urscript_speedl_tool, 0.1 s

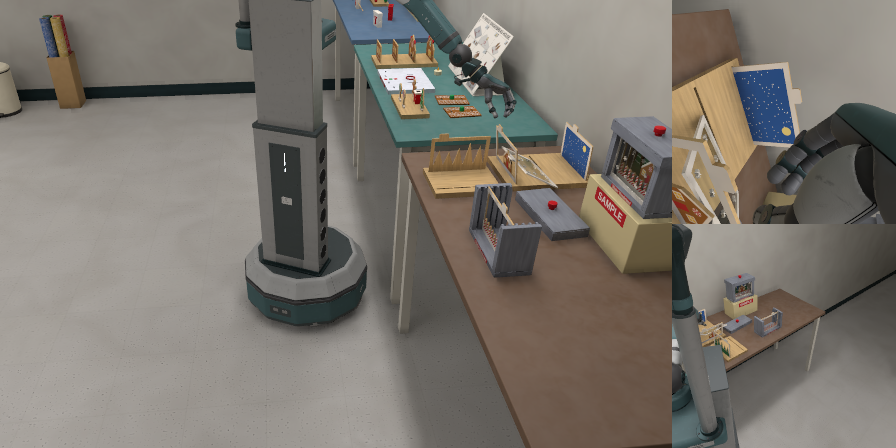R 554 768 1870, 13 79 -61, 99 -5 15, 21, tips 15 29 124, 21 64 125, 4 65 125. Base. Camera 974, 0 54 84, 100 0 0

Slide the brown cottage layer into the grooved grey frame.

speedl(in_tool([0.000, 0.000, 0.000, 0.00, 0.00, 0.00]), a=5)
rq_move(201)
set_thumb([0.000, 0.000, 0.000])
set_index([0.000, 0.000, 0.000])
set_middle([0.000, 0.000, 0.000])
set_base([0.080, 0.000, -0.03])
